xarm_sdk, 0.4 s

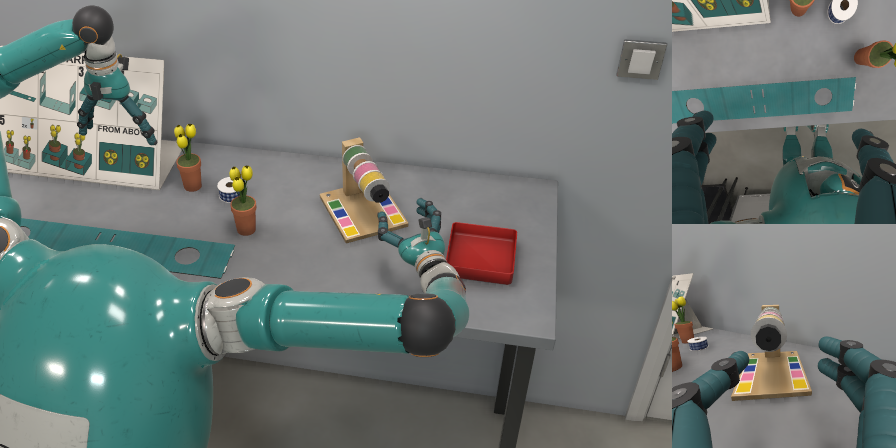R 515 -400 131, 82 58 0, 57 -82 4, 66, tips 0 -42 146, 12 41 147, -12 41 147. L 408 164 288, 0 0 -100, 0 -100 0, 126, tips 0 75 145, 12 -74 147, -12 -74 147. Base. Camera -768 -719 1272, 70 25 -66, 32 -95 -2
right.set_servo_cartesian([515.2, -399.6, 130.8, 86.8, -87.9, 128.3])
right.set_gripper_position(444)
right.move_thumb(0.0, -42.4, 145.8)
right.move_index(11.5, 40.6, 146.6)
right.move_middle(-11.5, 40.6, 146.6)
left.set_servo_cartesian([408.3, 163.5, 288.4, 180.0, 0.0, 0.0])
left.set_gripper_position(850)
left.move_thumb(0.0, 75.1, 145.4)
left.move_index(11.5, -74.1, 146.5)
left.move_middle(-11.5, -74.1, 146.5)
base.move(0.0, 0.0, 0.0)

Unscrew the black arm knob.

right.set_servo_cartesian([503.3, -388.1, 122.4, -11.7, -89.9, 230.9])
right.set_gripper_position(446)
right.move_thumb(0.0, -42.4, 145.9)
right.move_index(11.5, 40.9, 146.6)
right.move_middle(-11.5, 40.9, 146.6)
left.set_servo_cartesian([407.9, 163.4, 289.0, 180.0, 0.0, 0.0])
base.move(-0.1, -0.1, 0.0)
